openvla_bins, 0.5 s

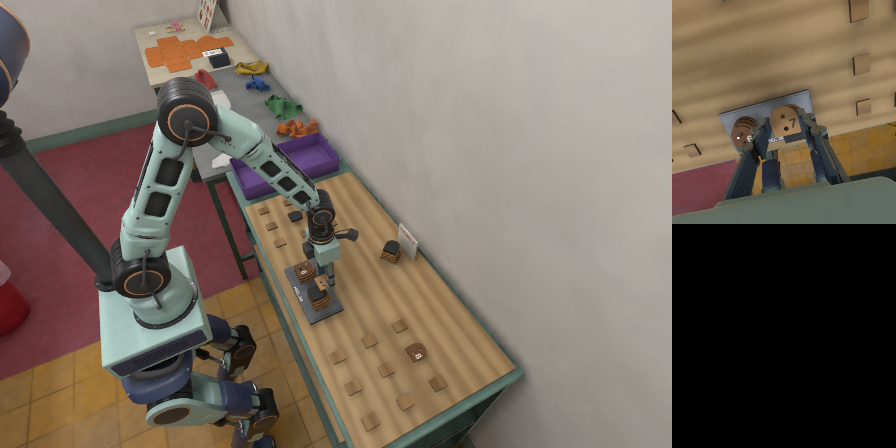R -29 154 1055, 4 69 73, 44 64 -63, 46. Base. Camera 995, -3 -68 -73

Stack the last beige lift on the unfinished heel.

87 89 169 128 128 128 67 128 128 128
